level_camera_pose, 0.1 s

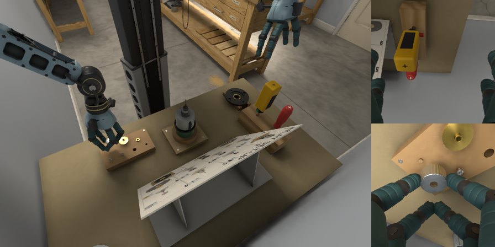R -250 540 317, -3 96 -29, 99 -1 -13, 23, tips 19 -19 131, 19 21 131, -19 7 131, -19 -4 131. L 301 320 549, 17 95 -25, 83 0 55, 112, tips 19 66 131, 19 -66 131, -19 -66 131, -19 66 131. Base. Camera 1442, 2 80 60, 100 -2 0
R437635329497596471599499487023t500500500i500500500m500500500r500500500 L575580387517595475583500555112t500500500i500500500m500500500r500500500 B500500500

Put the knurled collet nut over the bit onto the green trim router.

R447624330503596471600499508009t500508498i500487496m500487495r500513494
